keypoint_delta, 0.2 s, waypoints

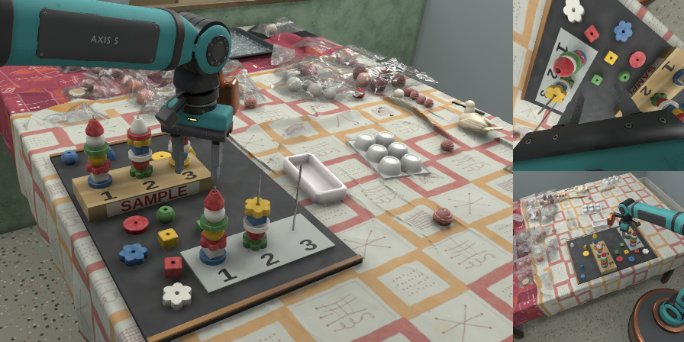R -73 475 781, 1 100 -1, -97 1 24, 55. Camera 636, 3 52 85, 100 -7 0

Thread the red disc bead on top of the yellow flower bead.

R437546509499501488498500514
